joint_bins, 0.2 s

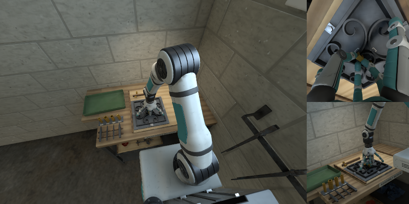R joints -13 33 119 1 27 21, 505 109 66, 2 1 -100, 99 -15 2, 16, tips 0 -16 146, 102 -33 138, 10 14 146, -8 12 145, -102 -33 138. Torso joints 777. Base. Camera 15 174 854, 59 -11 -80, -18 -98 0

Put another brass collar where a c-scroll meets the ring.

128 130 128 128 126 128 20 128 128 128 128 128 128 128 128 128 128 128 128 128 128 128 128 128 128 128
